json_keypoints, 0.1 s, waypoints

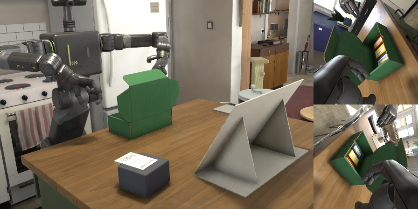R 500 -236 163, 46 6 -89, 3 100 8, 44, tips 15 17 124, 24 76 126, 7 77 125, -10 40 66, -22 39 59. L 487 200 157, 45 -4 -89, -18 97 -13, 37, tips 16 -22 124, 23 -75 125, 6 -74 124, -10 -41 65, -22 -39 59. Base. Camera 1609 -944 521, -69 67 -28, 71 71 -4
{"right": {"points": [444.4, -242.6, 269.3, 499.0, -267.6, 160.5, 500.7, -203.5, 165.6], "thumb": [14.7, 17.3, 124.5], "index": [23.5, 76.4, 125.7], "middle": [6.5, 76.9, 125.4], "ring": [-9.9, 40.2, 65.8], "little": [-21.5, 39.1, 59.1]}, "left": {"points": [433.2, 204.9, 264.7, 481.5, 228.0, 153.7, 492.0, 172.7, 161.2], "thumb": [15.8, -22.4, 123.5], "index": [23.1, -74.8, 125.2], "middle": [6.2, -73.7, 124.4], "ring": [-9.8, -40.6, 65.2], "little": [-21.5, -39.2, 58.8]}, "base": [0.0, 0.0, 0.000]}

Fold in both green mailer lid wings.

{"right": {"points": [447.2, -246.4, 259.2, 521.3, -263.9, 161.0, 513.7, -200.1, 165.1], "thumb": [14.8, 18.0, 124.5], "index": [23.5, 75.6, 125.6], "middle": [6.5, 76.1, 125.4], "ring": [-9.9, 39.4, 65.2], "little": [-21.3, 39.1, 59.1]}, "left": {"points": [443.8, 210.0, 263.4, 506.6, 232.5, 158.5, 509.3, 168.1, 166.4], "thumb": [14.8, -16.4, 124.5], "index": [24.1, -76.8, 125.2], "middle": [6.2, -76.7, 125.4], "ring": [-9.8, -40.6, 66.2], "little": [-21.5, -39.2, 59.8]}, "base": [0.2, -0.2, 0.000]}
